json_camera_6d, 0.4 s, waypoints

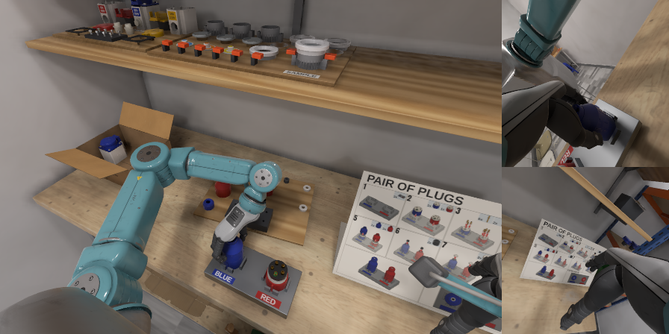R 267 171 304, 1 66 75, 80 -46 39, 96, tips 15 -12 123, 21 106 124, 4 106 125. L -52 208 635, 0 76 65, 73 -44 52, 55, tips 15 -10 125, 21 -81 125, 3 -80 125. Base. Camera 668, 0 -76 -65
{"right": {"position": [0.267, 0.171, 0.304], "rotation": [-0.603, -0.594, 0.532, 0.798, -0.458, 0.392], "gripper": 0.096, "thumb": [0.015, -0.012, 0.123], "index": [0.021, 0.106, 0.124], "middle": [0.004, 0.106, 0.125]}, "left": {"position": [-0.052, 0.208, 0.635], "rotation": [-0.682, -0.474, 0.557, 0.732, -0.441, 0.520], "gripper": 0.055, "thumb": [0.015, -0.010, 0.125], "index": [0.021, -0.081, 0.125], "middle": [0.003, -0.080, 0.125]}, "base": [0.000, 0.000, 0.000]}

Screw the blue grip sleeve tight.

{"right": {"position": [0.266, 0.170, 0.304], "rotation": [-0.603, -0.594, 0.533, 0.797, -0.459, 0.392], "gripper": 0.096, "thumb": [0.015, -0.012, 0.123], "index": [0.021, 0.106, 0.124], "middle": [0.004, 0.106, 0.125]}, "left": {"position": [-0.051, 0.209, 0.633], "rotation": [-0.999, -0.028, 0.035, 0.045, -0.648, 0.760], "gripper": 0.066, "thumb": [0.015, -0.006, 0.124], "index": [0.021, -0.087, 0.125], "middle": [0.004, -0.088, 0.125]}, "base": [0.000, 0.000, 0.000]}
